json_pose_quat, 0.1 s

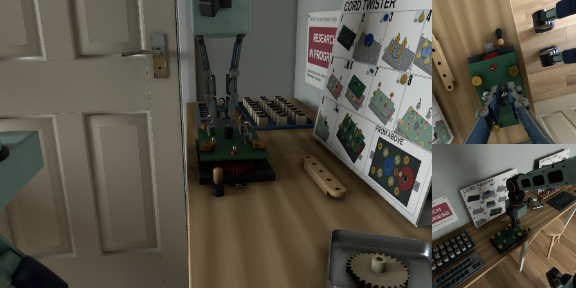R 461 67 119, 1 1 -100, -100 0 -1, 17. Base. Camera 401 -610 261, 7 95 -30, 100 -8 -2
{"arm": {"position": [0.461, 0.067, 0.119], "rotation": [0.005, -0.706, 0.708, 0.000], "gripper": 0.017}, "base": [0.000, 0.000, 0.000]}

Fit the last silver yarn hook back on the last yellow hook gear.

{"arm": {"position": [0.447, 0.084, 0.109], "rotation": [0.004, -0.706, 0.708, 0.003], "gripper": 0.000}}
